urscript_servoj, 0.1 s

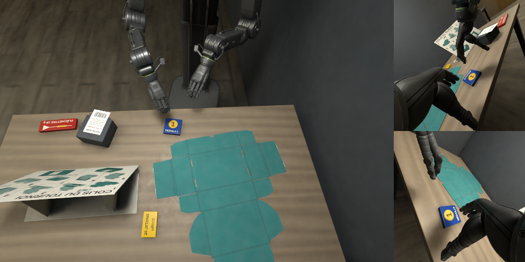R joints 21 12 -25 91 30 -69 -15, 535 -75 111, 0 0 -100, 76 65 0, 81, tips 13 -10 103, 18 89 104, 3 90 105, -11 90 102, -24 88 86. L joints -1 13 -28 117 2 -62 13, 449 58 126, 19 -8 -98, -91 36 -21, 81, tips 13 10 103, 18 -89 104, 3 -90 105, -11 -90 102, -24 -88 86. Torso joints 850. Base. Camera 990 121 829, -43 -3 -90, -15 99 4
servoj([0.3752, 0.2175, -0.4443, 1.5854, 0.5227, -1.2043, -0.2658]) # right
rq_move(0) # right
set_thumb([0.013, -0.010, 0.103]) # right
set_index([0.018, 0.089, 0.104]) # right
set_middle([0.003, 0.090, 0.105]) # right
set_ring([-0.011, 0.090, 0.102]) # right
set_little([-0.024, 0.088, 0.086]) # right
servoj([-0.0182, 0.2332, -0.4931, 2.0487, 0.0318, -1.0768, 0.2219]) # left
rq_move(0) # left
set_thumb([0.013, 0.010, 0.103]) # left
set_index([0.018, -0.089, 0.104]) # left
set_middle([0.003, -0.090, 0.105]) # left
set_ring([-0.011, -0.090, 0.102]) # left
set_little([-0.024, -0.088, 0.086]) # left
set_torso([0.850])
set_base([0.000, 0.000, 0.0000])

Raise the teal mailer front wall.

servoj([0.3833, 0.2141, -0.4444, 1.5672, 0.5267, -1.1992, -0.2716]) # right
servoj([-0.0097, 0.2315, -0.4920, 2.0360, 0.0378, -1.0754, 0.2203]) # left
set_base([0.017, -0.001, 0.0220])
